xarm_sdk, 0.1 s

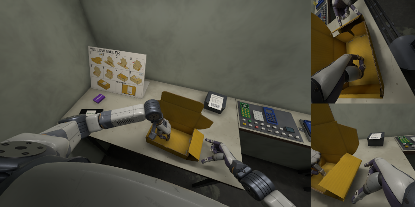R 379 -159 908, 7 71 -70, 100 -9 0, 71, tips 15 -12 123, 15 104 124, 6 43 74, -10 40 66, -22 39 59. L 384 95 895, -9 35 -93, -23 91 36, 0, tips 32 -78 94, 29 -106 123, 5 -40 64, -10 -38 59, -22 -37 54. Head 18 52. Camera 119 24 1534, 59 19 -79, 31 -95 0
right.set_servo_cartesian([378.6, -158.8, 908.5, 179.7, -45.9, 84.8])
right.set_gripper_position(627)
right.move_thumb(15.0, -12.1, 122.7)
right.move_index(15.3, 104.0, 124.3)
right.move_middle(6.3, 43.3, 74.4)
right.move_ring(-9.9, 40.5, 66.0)
right.move_little(-21.7, 39.2, 59.4)
left.set_servo_cartesian([383.6, 95.4, 895.3, 158.9, -0.3, -165.9])
left.set_gripper_position(0)
left.move_thumb(32.4, -78.1, 94.1)
left.move_index(28.5, -106.3, 123.3)
left.move_middle(5.3, -40.4, 63.9)
left.move_ring(-10.0, -37.8, 58.6)
left.move_little(-22.2, -37.1, 54.1)
head.move(18.1, 52.1)

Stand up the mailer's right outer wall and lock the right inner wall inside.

right.set_servo_cartesian([381.0, -143.7, 904.1, 180.2, -44.1, 84.0])
right.set_gripper_position(625)
right.move_thumb(15.0, -12.4, 123.6)
right.move_index(15.2, 105.5, 124.1)
right.move_middle(6.3, 43.1, 74.1)
right.move_ring(-10.0, 40.8, 66.2)
right.move_little(-20.6, 39.1, 59.0)
left.set_servo_cartesian([383.2, 96.6, 887.7, 157.0, -0.3, -165.6])
left.set_gripper_position(3)
left.move_thumb(32.3, -78.3, 94.0)
left.move_index(29.5, -121.3, 116.3)
left.move_middle(5.3, -40.0, 64.3)
left.move_ring(-10.1, -38.0, 58.2)
left.move_little(-22.0, -37.2, 54.0)
